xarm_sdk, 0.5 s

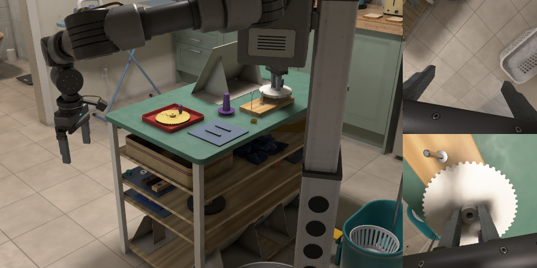R 93 -722 82, 0 0 -100, 66 -75 0, 27. L 558 299 234, 0 0 -100, 0 100 0, 110. Base. Camera -56 1351 846, 21 -87 -44, -97 -23 -1
right.set_servo_cartesian([93.0, -721.8, 82.2, -179.9, 0.2, 41.4])
right.set_gripper_position(210)
left.set_servo_cartesian([558.3, 298.6, 233.7, 180.0, -0.1, 180.0])
left.set_gripper_position(850)
base.move(0.0, 0.0, 0.0)

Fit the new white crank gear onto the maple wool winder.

right.set_servo_cartesian([92.8, -721.5, 58.8, -180.0, 0.2, 41.4])
right.set_gripper_position(1)
left.set_servo_cartesian([558.2, 299.1, 233.6, 180.0, 0.0, 180.0])
base.move(-0.1, 0.0, 0.0)
